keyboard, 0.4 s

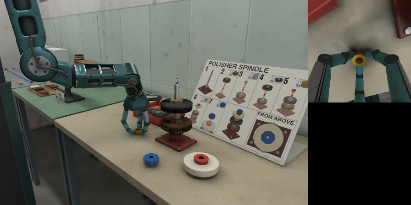R -70 371 804, 0 100 0, -22 0 -98, 26, tips 0 -22 151, 18 10 151, -18 11 151. Base. Camera 389, 0 31 95, 100 1 0

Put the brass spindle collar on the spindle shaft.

> r12 x15
